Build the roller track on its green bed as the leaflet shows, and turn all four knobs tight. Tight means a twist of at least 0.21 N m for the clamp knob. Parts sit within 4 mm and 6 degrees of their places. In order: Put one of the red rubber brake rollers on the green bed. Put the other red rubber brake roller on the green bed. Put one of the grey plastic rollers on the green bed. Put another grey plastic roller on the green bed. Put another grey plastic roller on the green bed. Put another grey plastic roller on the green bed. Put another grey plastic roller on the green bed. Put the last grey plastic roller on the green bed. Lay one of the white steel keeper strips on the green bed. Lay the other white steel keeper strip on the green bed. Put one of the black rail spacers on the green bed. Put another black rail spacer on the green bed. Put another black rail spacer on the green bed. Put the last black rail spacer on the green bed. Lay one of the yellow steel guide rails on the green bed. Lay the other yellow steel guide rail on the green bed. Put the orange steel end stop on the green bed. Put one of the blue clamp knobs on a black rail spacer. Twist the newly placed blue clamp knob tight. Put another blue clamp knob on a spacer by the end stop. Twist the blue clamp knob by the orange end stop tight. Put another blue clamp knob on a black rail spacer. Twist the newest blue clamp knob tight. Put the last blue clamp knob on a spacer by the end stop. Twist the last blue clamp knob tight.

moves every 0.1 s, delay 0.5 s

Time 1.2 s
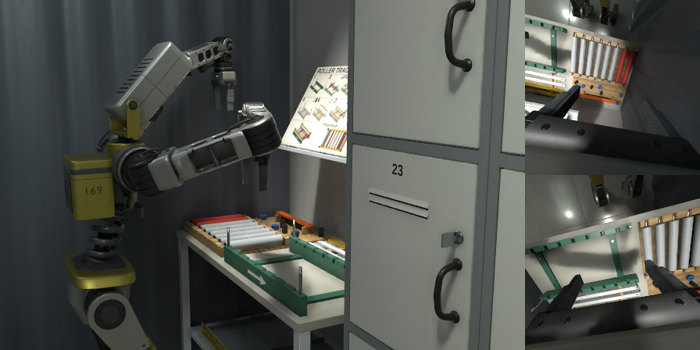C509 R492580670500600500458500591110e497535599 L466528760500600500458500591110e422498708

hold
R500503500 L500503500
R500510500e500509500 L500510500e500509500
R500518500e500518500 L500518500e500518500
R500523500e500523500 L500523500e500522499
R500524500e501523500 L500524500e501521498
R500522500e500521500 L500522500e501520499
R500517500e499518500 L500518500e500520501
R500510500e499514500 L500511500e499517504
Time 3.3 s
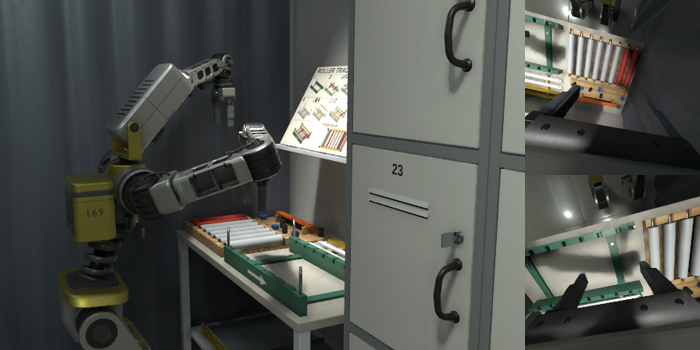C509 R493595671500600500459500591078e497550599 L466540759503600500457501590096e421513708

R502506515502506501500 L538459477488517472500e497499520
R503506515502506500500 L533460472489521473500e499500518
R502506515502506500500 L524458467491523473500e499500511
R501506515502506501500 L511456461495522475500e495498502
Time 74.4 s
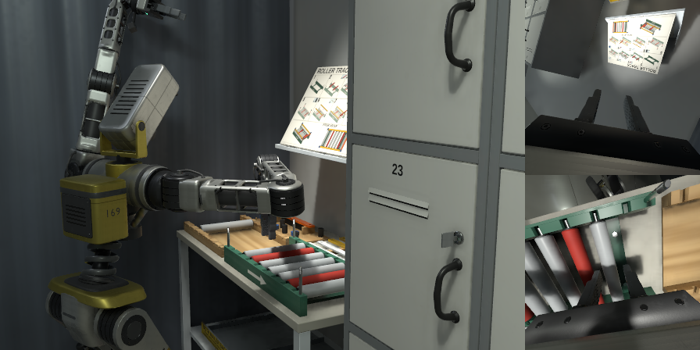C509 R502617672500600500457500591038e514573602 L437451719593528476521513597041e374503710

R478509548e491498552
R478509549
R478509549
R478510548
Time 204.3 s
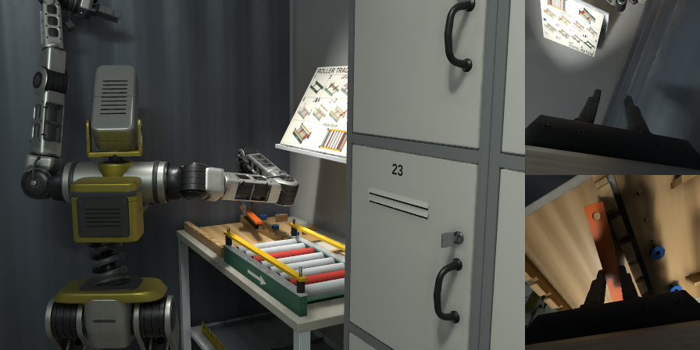C509 R484623759501600501597499522024e515587697 L385451733587528540455513588041e342503685

R525478458499514501500
R531477462499513501500
R534477465499513500500
R535479466500513500500
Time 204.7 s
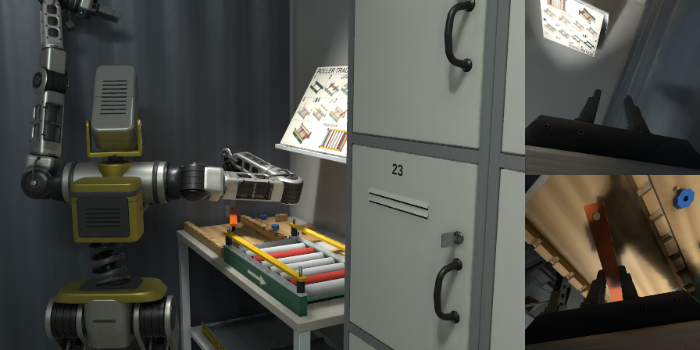C509 R473618738500600501600500500024e521581684 L385451733587528540455513588041e342503685

R535483467500513500500
R530488470500512500500
R522494477499509500500
R513497486499506500500
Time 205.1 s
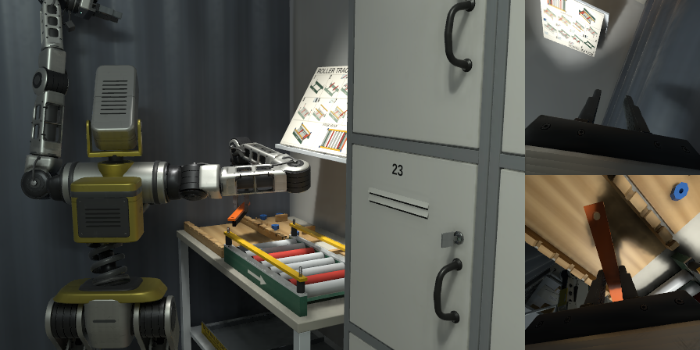C509 R485608720500600500598500479024e522565657 L385451733587528540455513588041e342503685

R506499495
hold
hold
hold
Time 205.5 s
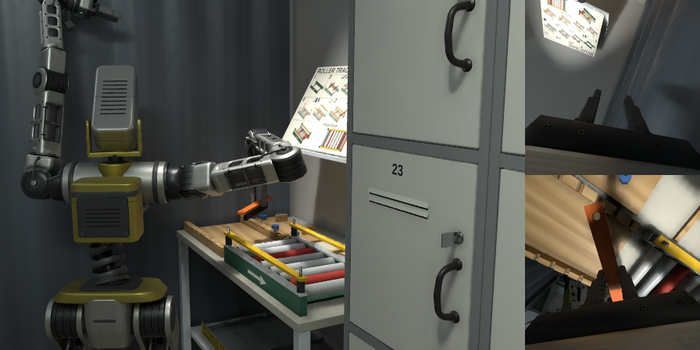C509 R498602706500600501592501461024e514557635 L385451733587528540455513588041e342503685

B500500497
B500500489
B500500477
R500499499 B500500464
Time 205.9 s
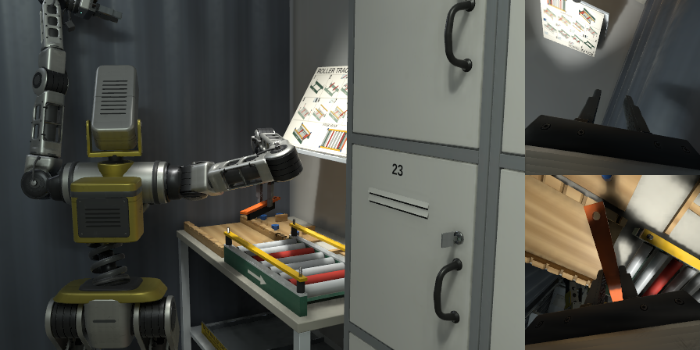C509 R501602704500600500591500458024e513557633 L385451733587528540455513588041e342503685

L501500500 B500500453
R500500499 B500500444
R500500499 B500500436
R500499499500501500500 B500500430
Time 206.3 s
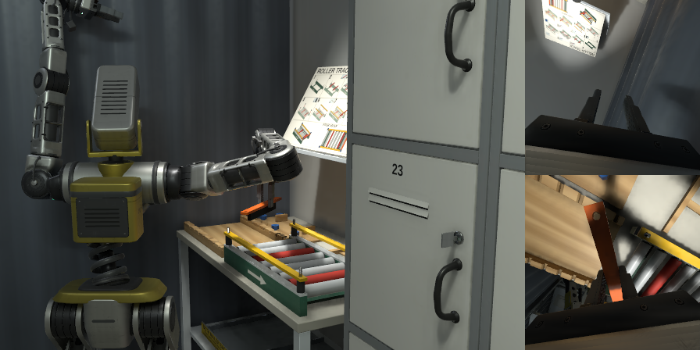C509 R502602700500600500589500455024e512557629 L387451733588528537458513590041e343503686

B500500426
B500500424
B500500424
B500500427
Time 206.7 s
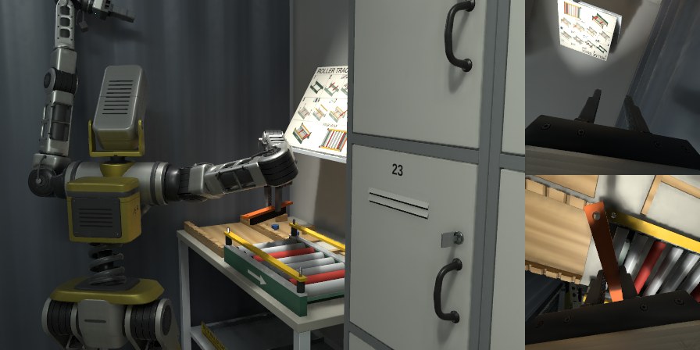C509 R508602681500600500580500441024e506557609 L401451733593528522473513596041e349503694

B500500431
B500500437
B500500445
B500500455
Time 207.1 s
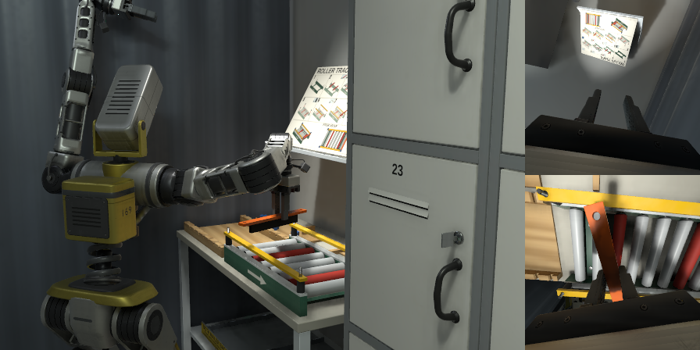C509 R512602654500600500564500423024e493557584 L419451729596528500496513599041e360503703

B500500466
B500500478
R500500501 B500500490
L499500501
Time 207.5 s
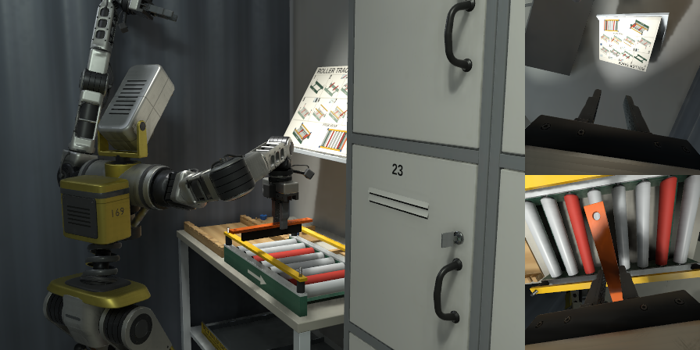C509 R510602633500600500549500413024e481557570 L432451723594528483514513598041e368503708

R500499501500499500500
hold
hold
R509501494
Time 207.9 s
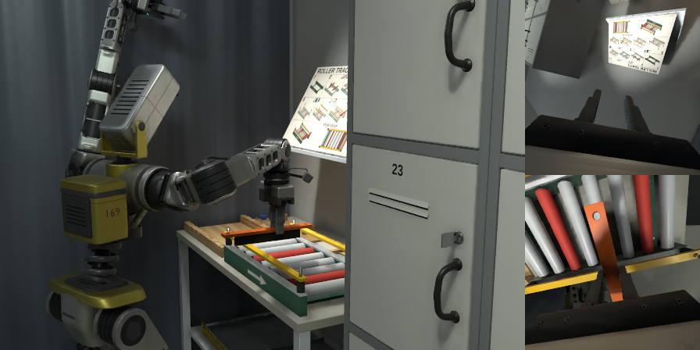C509 R507602622500600500541500409024e471557560 L438451719592528474523513597041e375503710

R520502487
R531503480
R537504475
R541505472
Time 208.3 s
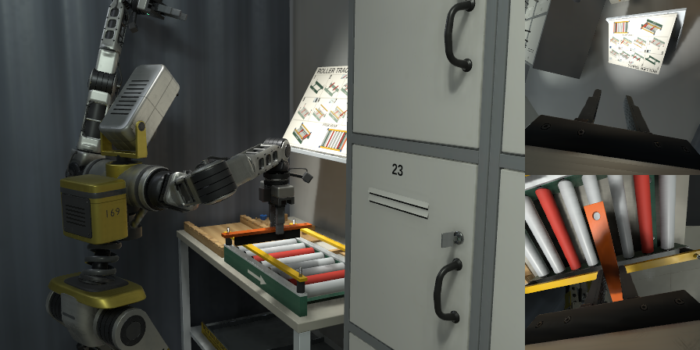C509 R508602622500600500542500409024e471557560 L438451719592528475523513597041e374503710

R542505472499499500500
R543505472e514506505
R542505472e517508507
R541504473500499499500 Le500500500
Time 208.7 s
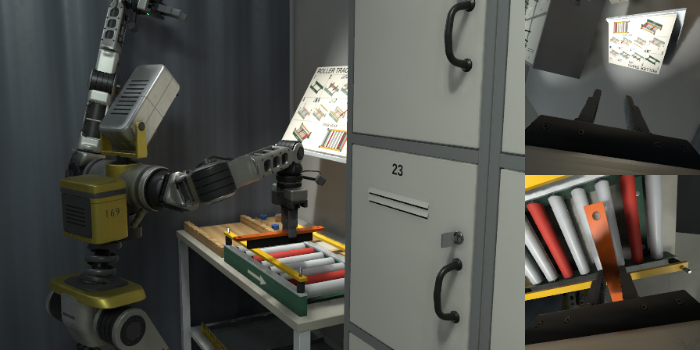C509 R518603616500600501542501409024e471557560 L438451719592528475523513597041e374503710

R538504475
R530504480
R521503487
R511501494
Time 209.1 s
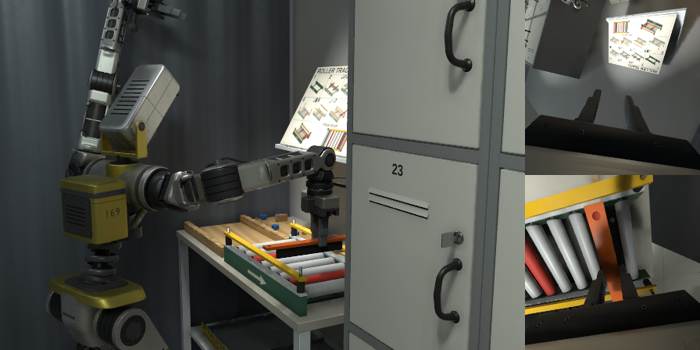C509 R536605603499600501543501410024e476558562 L438451719592528475523513597041e374503710

R503501498
R500501500
R500501501
R500502501
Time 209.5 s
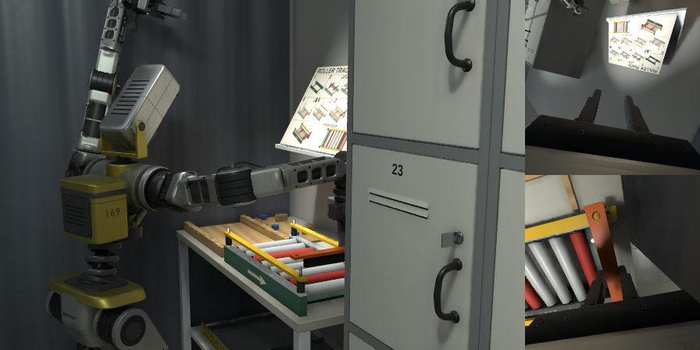C509 R552608593500600501543501410024e485561567 L438451719592528475523513597041e374503710

hold
R499500500
hold
hold
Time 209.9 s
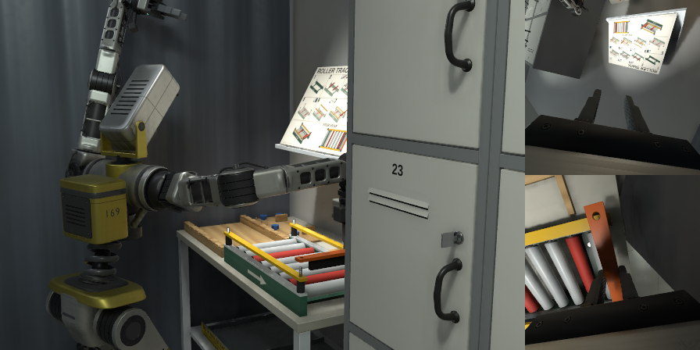C509 R552608592500600500543500410024e485561567 L438451719592528475523513597041e374503710

hold
R499502498
R498504497499501501500
R498504498
R499504499
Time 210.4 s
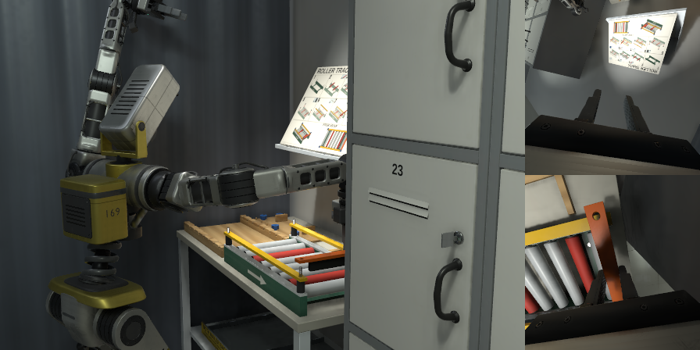C509 R552609592500600500543500410024e485561567 L438451719592528475523513597041e374503710

R500503500
R500503500
R500503500
R499503500
R498503501
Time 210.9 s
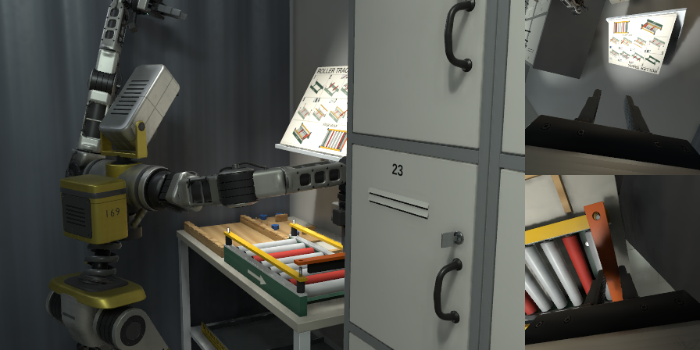C509 R552610591499600500543500410024e485561567 L438451719592528475523513597041e374503710

R497504501
hold
R498501501
hold
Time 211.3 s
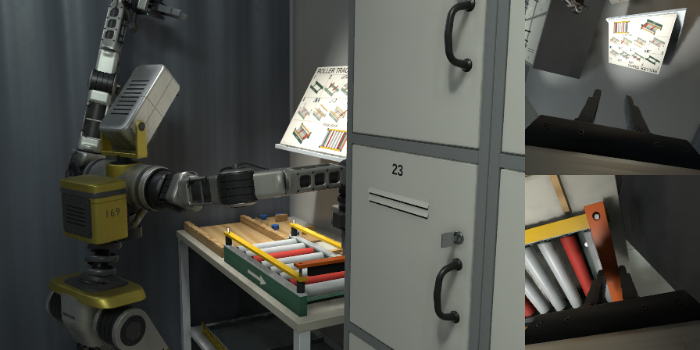C509 R552612591499600500543500410024e484561566 L438451719592528475523513597041e374503710

hold
R500502500
R501504500
R501505500
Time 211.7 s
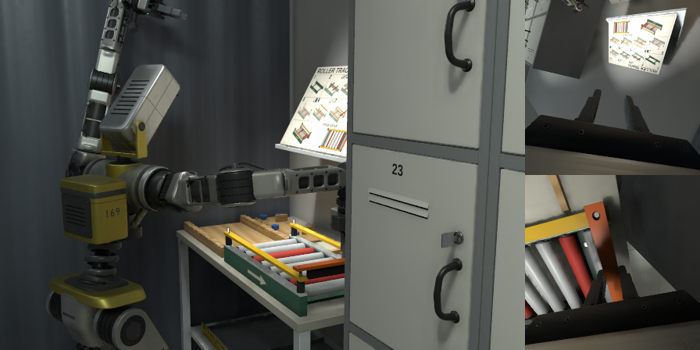C509 R551614591500600500543500410024e484560566 L438451719592528475523513597041e374503710

R500504500
R500502499
R501501499
R501501500
R501501500
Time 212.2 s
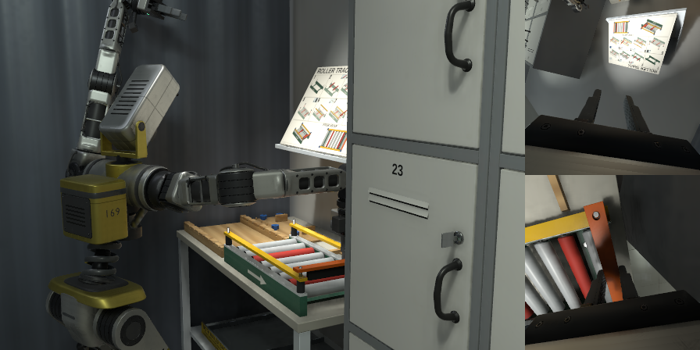C509 R552615592499600500543500410024e484561566 L438451719592528475523513597041e374503710

R500501500
R499502500
R499502500
R499501500
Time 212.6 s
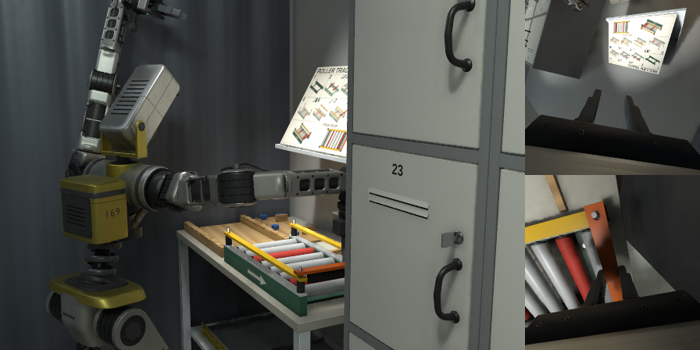C509 R552616591499600500543500410024e484561566 L438451719592528475523513597041e374503710

R499501500
hold
hold
R500501500500500500514
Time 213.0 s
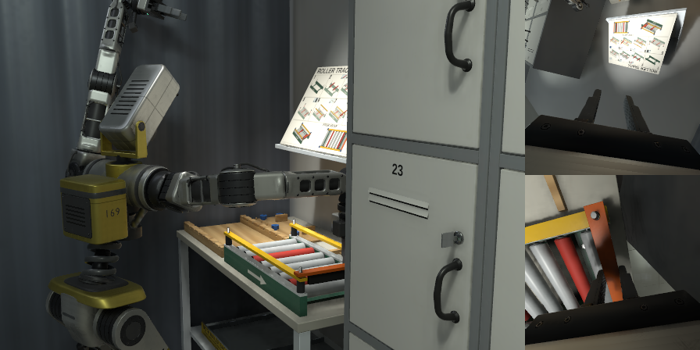C509 R552618591500600500543500410024e484561566 L438451719592528475523513597041e374503710

hold
hold
hold
R500494501
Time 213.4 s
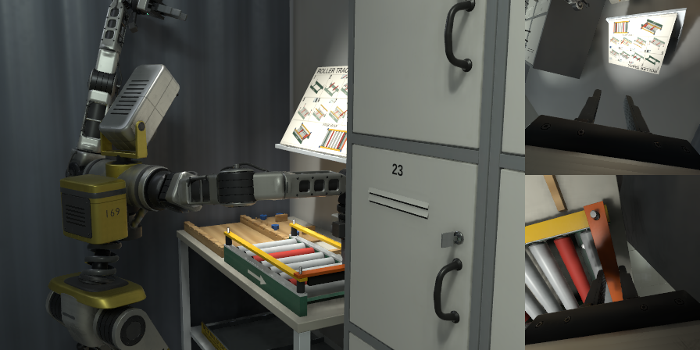C509 R552618591500600500543500410024e484561566 L438451719592528475523513597041e374503710

R500484501
R496474507500496500500e501502500
R491469518500490500500
R486472531500480500500
R481480541500469501500
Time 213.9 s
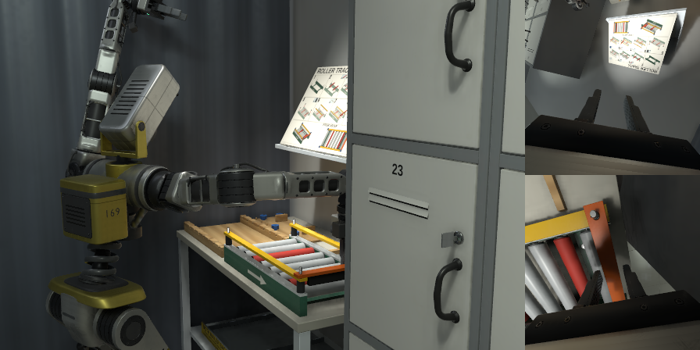C509 R552618591500600500543500410038e484561566 L438451719592528475523513597041e374503710

R479489547500462501500
R479496548500458500500
R478502549501457500500
R478505549501457501500
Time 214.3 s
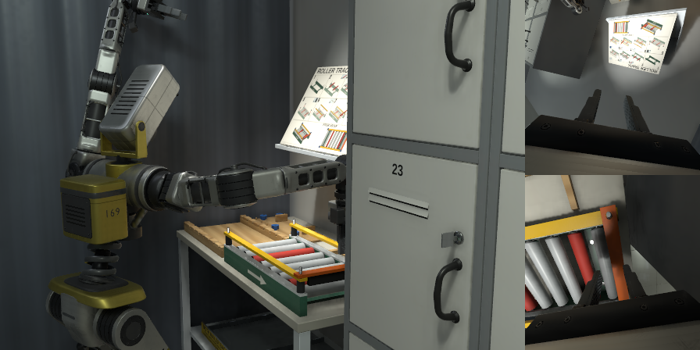C509 R550608595500600500549500413038e484561566 L438451719592528475523513597041e374503710

R479507548500459501500
R479509548500461500500
R479511548501463500500
R480512548501465500500
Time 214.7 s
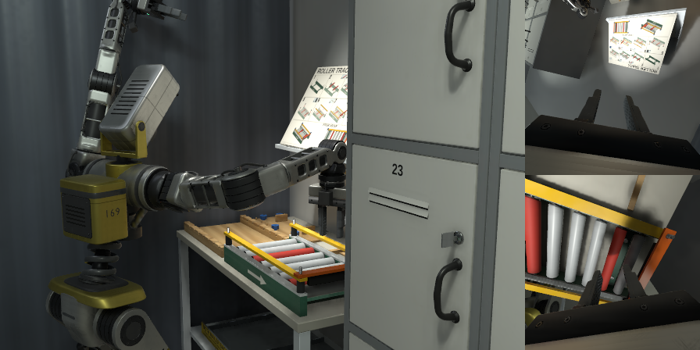C509 R541602615500600499587500451038e488563569 L438451719592528475523513597041e374503710

R481514548500467500500
R481515548500469501500e524523539
R481515548500472501500e521521541 Le500500499
R482515548501473500500e518519544
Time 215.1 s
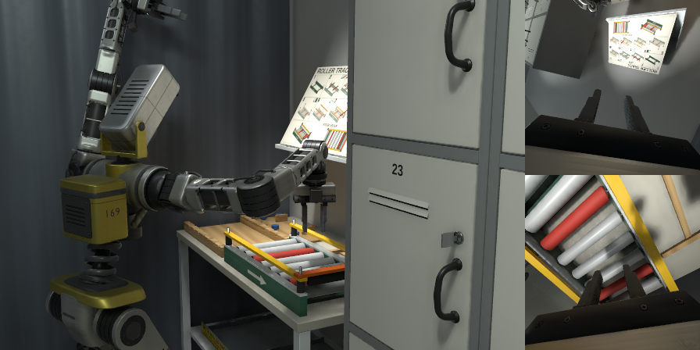C509 R531605639500600499598500519038e500571579 L438451719592528475523513597041e374503710

R484516549501474500500e514514544 Le500501502
R486516549500476500500e512507544
R487516549500477500500e509503545
R489515550501477500500e506501544
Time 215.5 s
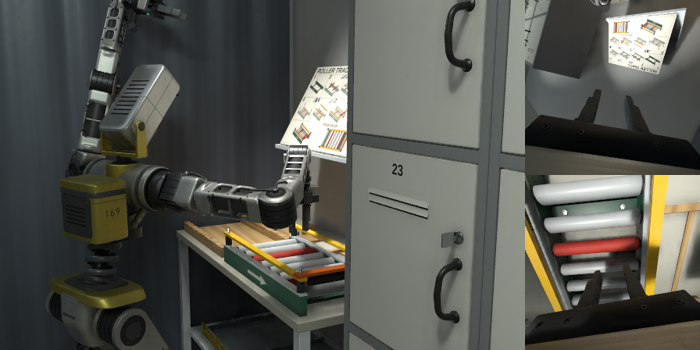C509 R522612660500600500577501564038e511581596 L438451719593528475523513597041e374503710

R492514550501478500500e503501545
R495514551501480500500e500502547
R500513552501481500500e496504548 Le499501502
R505511552500482500500
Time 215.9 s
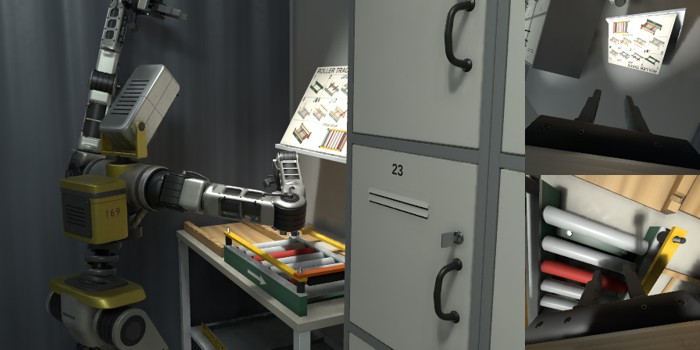C509 R516619682500600499547501588038e516585616 L438451719592528475523513597041e374503710

R510508551501484500500
R514506551501486500500
R518504548501488499500
R520503543501490499500
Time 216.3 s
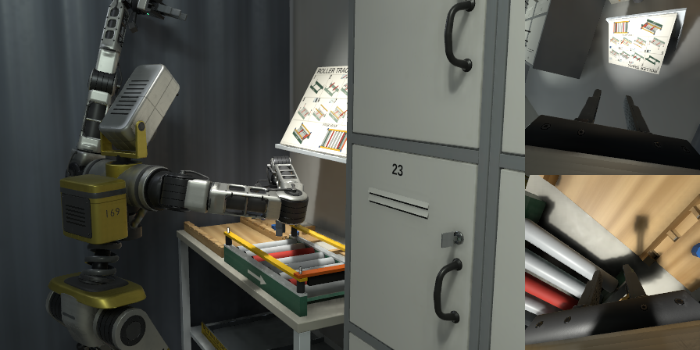C509 R513624701499600500519500598038e517585631 L438451719592528475523513597041e374503711

R520501537501492500500
R518500529501494500500
R514500520501496500500
R508502509
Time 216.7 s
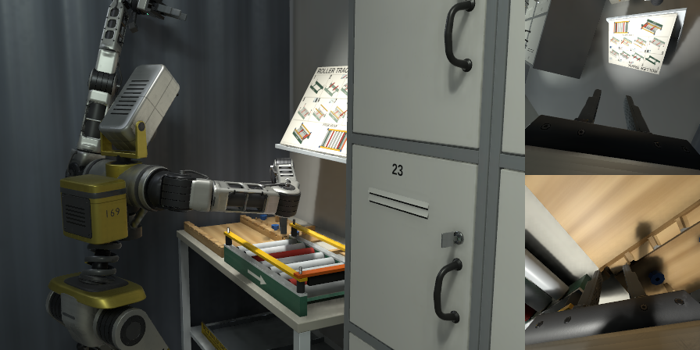C509 R517628724499600499494500600038e512585653 L438451719592528475523513597041e374503710

R503504502
R501504499
R501503499
hold
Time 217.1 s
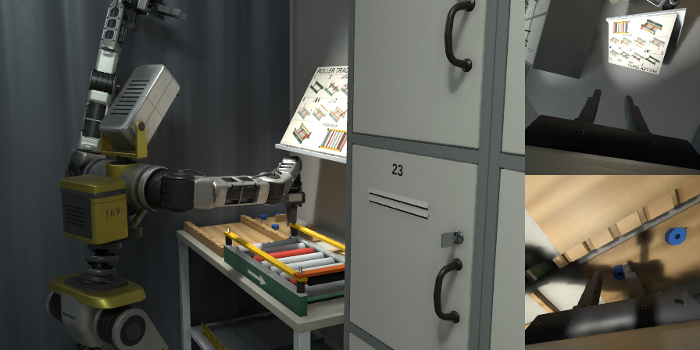C509 R525629742499600500480500598038e500579675 L438451719593528475522513597041e374503710

hold
R501503500500499499500
R501506500
R501511500500499500500
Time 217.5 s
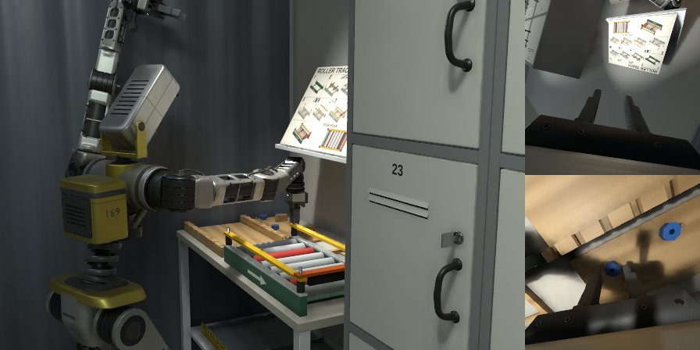C509 R527630743499600500479500598038e499580676 L438451719592528475523513597041e374503710

R501513500
R500512500
R500509500
hold
